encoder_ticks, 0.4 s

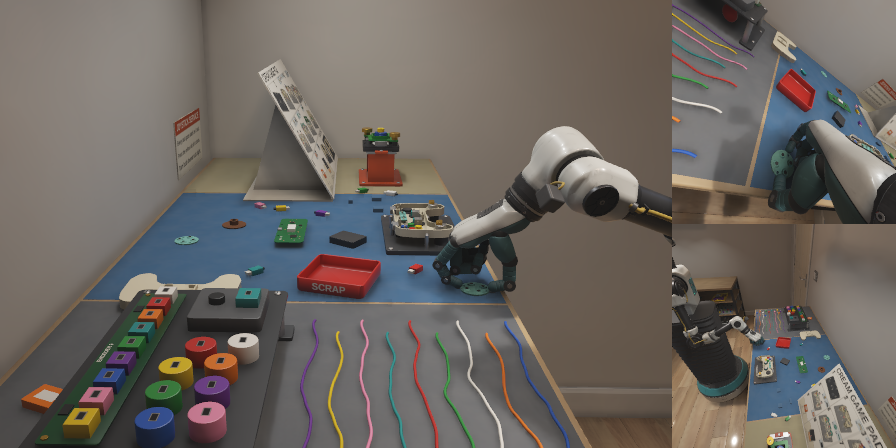R joints 2 17 113 -1 -80 31, 440 -345 -3, 0 0 -100, 90 -44 0, 21, tips 17 21 107, 17 71 108, 6 44 69, -10 41 61, -21 40 55. Torso joints 337. Base. Camera 763 450 372, -15 -94 -31, -99 15 0
2068,2244,3335,2036,1143,2401,21,17,21,107,17,71,108,6,44,69,-10,41,61,-21,40,55,337,0,0,2048

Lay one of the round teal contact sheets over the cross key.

2081,2254,3362,2046,1105,2401,18,17,22,106,17,68,107,6,44,69,-10,41,62,-21,40,55,337,0,0,2048
